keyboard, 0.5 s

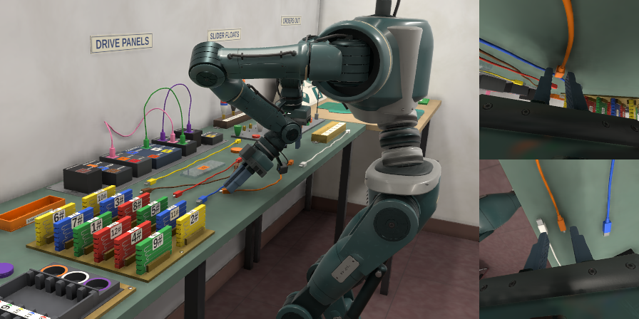R 175 408 1626, 8 99 15, -90 0 43, 34. L -6 462 1356, -68 71 -19, 27 0 -96, 21. Base. Camera 1282, 1 28 96, 100 -4 0

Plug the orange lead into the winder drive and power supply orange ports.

L> a1 f5 x21
